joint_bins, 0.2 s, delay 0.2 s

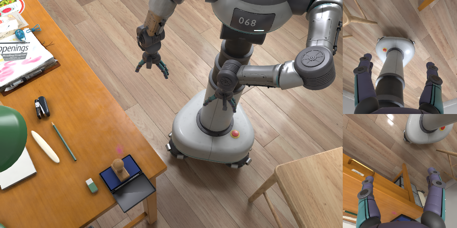R joints 130 1 -28 143 -66 22 -45, 182 -270 792, 0 0 -100, 0 100 0, 83, tips 0 -50 96, 8 49 97, -8 49 97. L joints 86 -1 59 103 78 61 18, 224 -31 723, 0 0 -100, 0 -100 0, 83, tips 0 50 96, 8 -49 97, -8 -49 97. Torso joints 254. Camera 797 -121 1577, -51 -6 -86, -18 98 3

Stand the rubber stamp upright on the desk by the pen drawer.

136 130 128 130 120 122 133 255 128 128 128 128 128 128 128 128 128 132 128 129 131 131 129 128 255 128 128 128 128 128 128 128 128 128 113
